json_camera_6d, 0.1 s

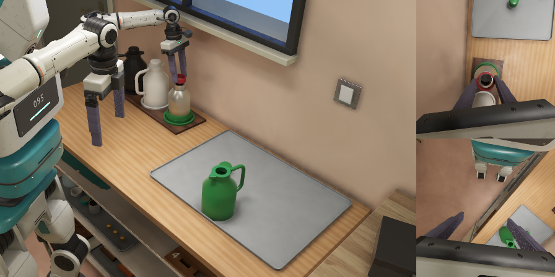R -259 -31 1185, -5 81 58, 25 -55 80, 128. L -120 -258 1896, 10 86 50, -54 46 -70, 51. Base. Camera 1107, 5 -81 -58
{"right": {"position": [-0.259, -0.031, 1.185], "rotation": [-0.966, -0.187, 0.177, 0.252, -0.550, 0.796], "gripper": 0.128}, "left": {"position": [-0.120, -0.258, 1.896], "rotation": [0.833, 0.201, -0.515, -0.544, 0.464, -0.699], "gripper": 0.051}, "base": [0.000, 0.000, 0.000]}

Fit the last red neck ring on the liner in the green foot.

{"right": {"position": [-0.259, -0.031, 1.185], "rotation": [-0.966, -0.187, 0.177, 0.252, -0.550, 0.796], "gripper": 0.128}, "left": {"position": [-0.119, -0.256, 1.898], "rotation": [0.833, 0.202, -0.515, -0.544, 0.465, -0.698], "gripper": 0.041}, "base": [0.000, 0.000, 0.000]}
